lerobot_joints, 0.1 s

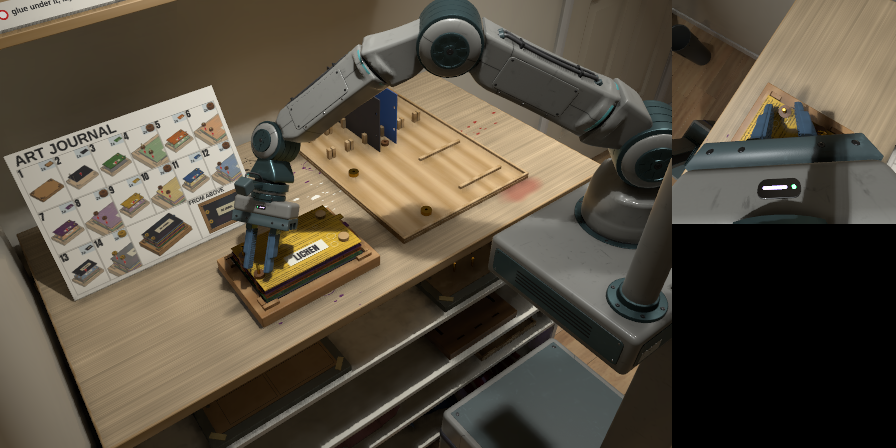R joints -49 55 1 75 47 52 73, 390 581 92, -35 47 -81, 81 59 -1, 30. Torso joints 555. Base. Camera -355 860 863, 64 -39 -66, -56 -83 -5
{"j1.pos": -49.0, "j2.pos": 55.5, "j3.pos": 0.6, "j4.pos": 74.6, "j5.pos": 46.6, "j6.pos": 51.5, "j7.pos": 72.9, "grip.pos": 27, "t1.pos": 555.0, "forward.pos": 0.0, "left.pos": 0.0, "turn_left.pos": 0.0}

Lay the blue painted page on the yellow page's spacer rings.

{"j1.pos": -47.8, "j2.pos": 52.0, "j3.pos": 0.8, "j4.pos": 77.0, "j5.pos": 47.0, "j6.pos": 52.6, "j7.pos": 73.4, "grip.pos": 27, "t1.pos": 555.0, "forward.pos": 0.0, "left.pos": 0.0, "turn_left.pos": 0.0}
